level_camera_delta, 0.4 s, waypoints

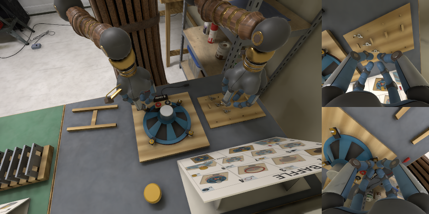R -98 529 383, 12 99 3, -9 -2 100, 17, tips 0 -18 179, 18 0 179, 0 18 178, -18 0 179. L 269 521 376, 0 100 1, 82 -1 58, 21, tips 0 20 179, 21 0 179, 0 -20 179, -21 0 179. Base. Camera 621, -3 83 56, 100 4 0

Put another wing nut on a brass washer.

R500500500500500500500t500500500i500500500m500500500r500500500 L499575499499484500500t500500500i499500500m500500500r500500500 B500500500
